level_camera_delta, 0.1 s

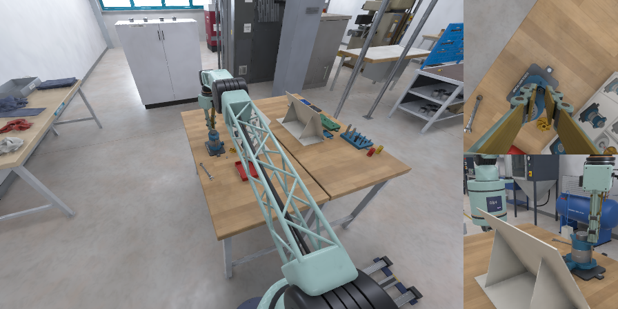R -145 699 1086, 0 100 -1, 64 0 77, 19. Camera 858, 0 67 75, 100 0 0

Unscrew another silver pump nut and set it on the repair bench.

R500507499500500500500
